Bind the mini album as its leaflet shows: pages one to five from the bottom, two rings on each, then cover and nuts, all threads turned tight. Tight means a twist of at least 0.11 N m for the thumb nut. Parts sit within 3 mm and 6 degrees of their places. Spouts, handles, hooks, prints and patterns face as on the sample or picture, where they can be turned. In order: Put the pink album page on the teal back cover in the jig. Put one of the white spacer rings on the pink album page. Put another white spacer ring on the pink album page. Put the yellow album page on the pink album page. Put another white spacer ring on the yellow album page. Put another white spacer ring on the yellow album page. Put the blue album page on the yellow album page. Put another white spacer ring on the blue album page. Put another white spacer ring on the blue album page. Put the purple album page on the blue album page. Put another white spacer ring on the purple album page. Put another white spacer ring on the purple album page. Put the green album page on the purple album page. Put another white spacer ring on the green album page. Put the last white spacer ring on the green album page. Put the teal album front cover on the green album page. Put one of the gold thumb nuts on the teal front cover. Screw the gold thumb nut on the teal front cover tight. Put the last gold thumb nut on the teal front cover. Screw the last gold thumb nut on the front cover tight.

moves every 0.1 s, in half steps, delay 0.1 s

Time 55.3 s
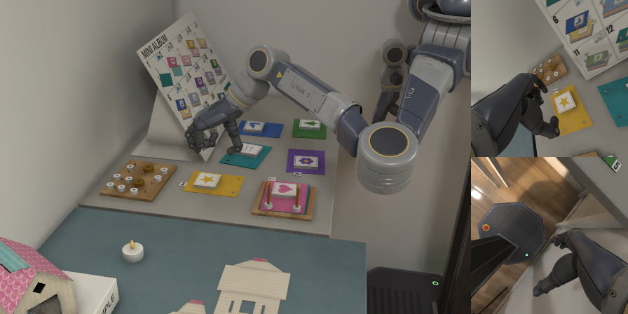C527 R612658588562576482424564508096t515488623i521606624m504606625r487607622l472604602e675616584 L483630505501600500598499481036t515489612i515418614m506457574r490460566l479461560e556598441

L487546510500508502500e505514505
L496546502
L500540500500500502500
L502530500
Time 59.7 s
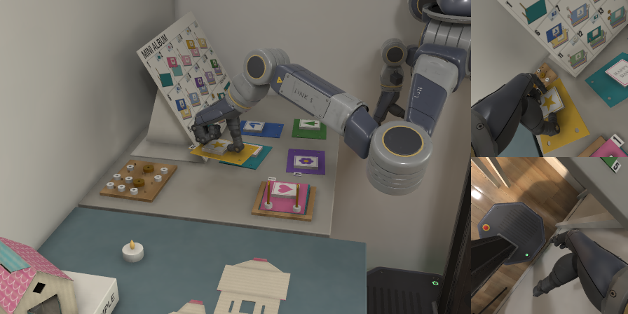C527 R612658588562576482424564508096t515488623i521606624m504606625r487607622l472604602e675616584 L489627504499600500586500449029t516482607i516423608m506455563r490457556l478458551e564596435

L535498492500536498500
L535498492500536498500
L535498492500536500500e525498487
L537500491500536500500
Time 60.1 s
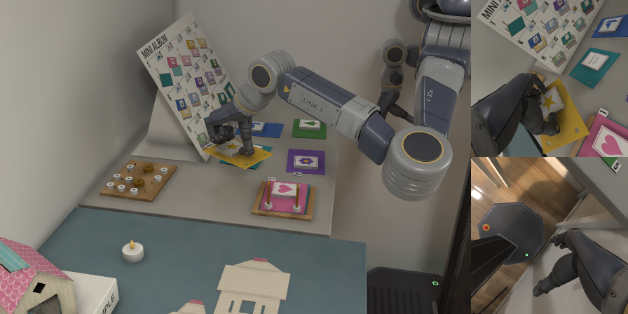C527 R612658588562576482424564509096t515488623i521606624m504606625r487607622l472604602e675616584 L496627502500600500569500427029t516482607i516423608m506455563r490457556l478458551e569596432

L537500491500536500500
L535500492500536500500
L535498492500536500500
L535498492500536498500
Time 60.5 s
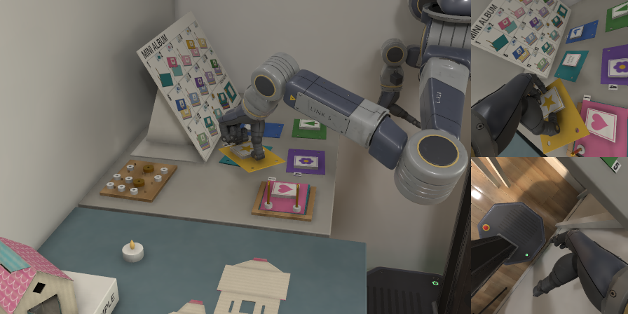C527 R612658588562576482424564509096t515488623i521606624m504606625r487607622l472604602e675616584 L504627500499600500546500411029t516482607i516423608m506455563r490457556l478458551e573597431

L535498492500536498500
L535498492500536500500e507494493
L537500491500536500500
L537500491500536500500
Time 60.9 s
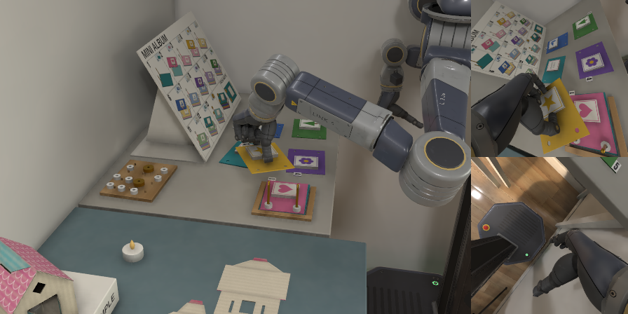C527 R612658588563576482424564508096t515488623i521606624m504606625r487607622l472604602e675616584 L512627498499600500520500402029t516482607i516423608m506455563r490457556l478458551e575597430

L535498492500536500500
L535498492500536500500
L533500494500534498500
L530500494500532498500e498492496
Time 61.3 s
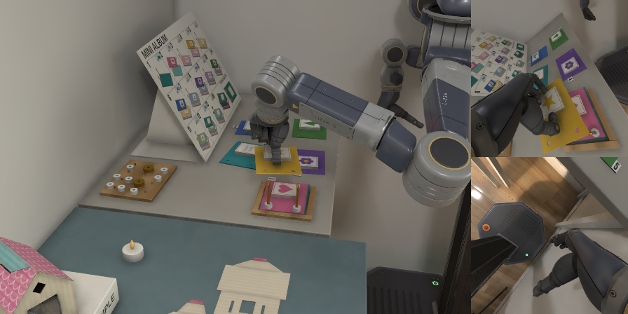C527 R612658588562576482424564509096t515488623i521606624m504606625r487607622l472604602e675616584 L519627496499600501493500400029t516482607i516423608m506455563r490457556l478458551e575597430

L524506495498524500500
L514516498498512500500
L506516501500504500500
L504508500
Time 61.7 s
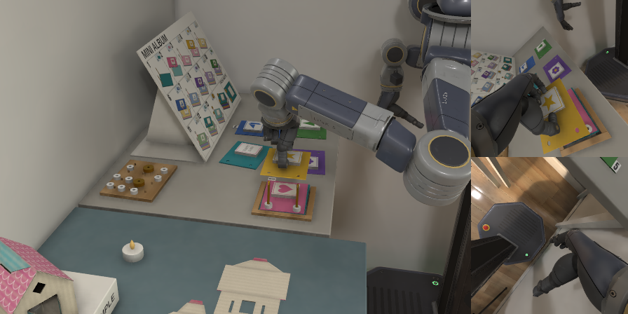C527 R612658588562576482424564509096t515488623i521606624m504606625r487607622l472604602e675616584 L523629495500600500478500402029t516482607i516423608m506455563r490457556l478458551e575597430

hold
L502498502
hold
L500502502
L500506502
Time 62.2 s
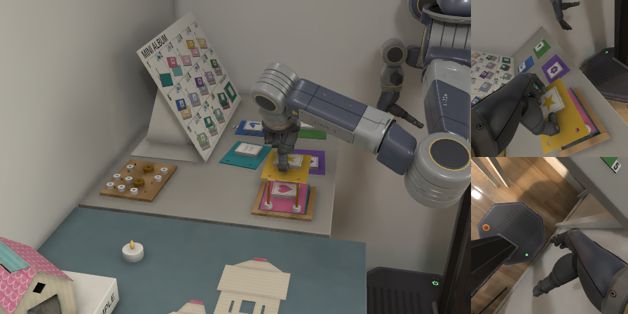C527 R612658588562576482424564509096t515488623i521606624m504606625r487607622l472604602e675616584 L523630495500600500478500402029t516482607i516423608m506455563r490457556l478458551e576598430

L500510502
L500512502
L500510502
L502508502
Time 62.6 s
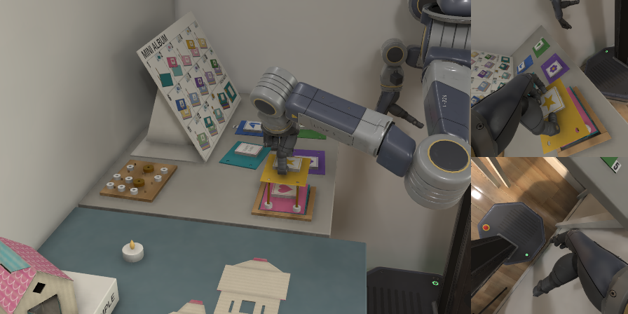C527 R612658588562576482424564509096t515488623i521606624m504606625r487607622l472604602e675616584 L523632495500600500478500402029t516482607i516423608m506455563r490457556l478458551e576599431

L502506502
hold
hold
hold
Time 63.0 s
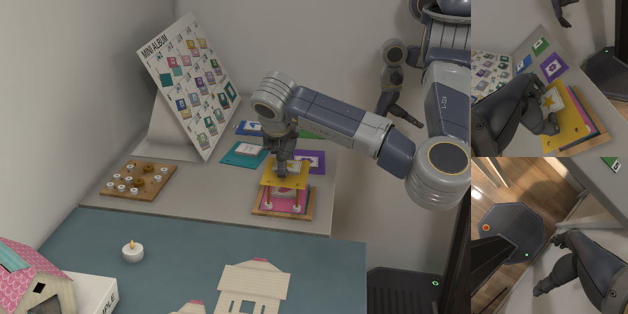C527 R612658588562576482424564509096t515488623i521606624m504606625r487607622l472604602e675616584 L523634495500600500478500402029t516482607i516423608m506455563r490457556l478458551e576600431

L502510502
L502520502
L502530500
L500536500e506510503
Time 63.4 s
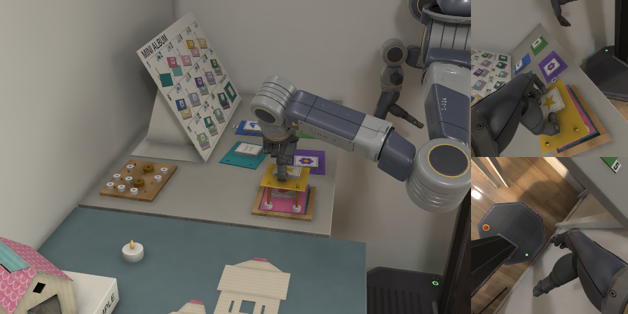C527 R612658588562576482424564509096t515488623i521606624m504606625r487607622l472604602e675616584 L523638495500600500478500402029t516482607i516423608m506455563r490457556l478458551e577602432

L500534502
L502530502
L502522502
L502514500t500495499i501507498
